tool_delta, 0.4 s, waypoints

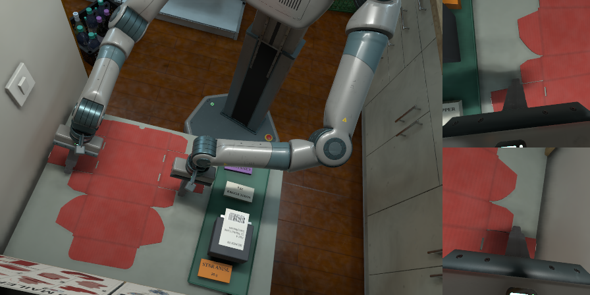R -346 1040 391, -37 87 -32, -93 -35 13, 0. L 27 1044 332, -20 97 -15, -97 -18 14, 0. Base. Camera 1909, 14 89 43, 99 -15 0

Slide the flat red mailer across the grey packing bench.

R445494477502501497500 L439496489501500497500 B500500500
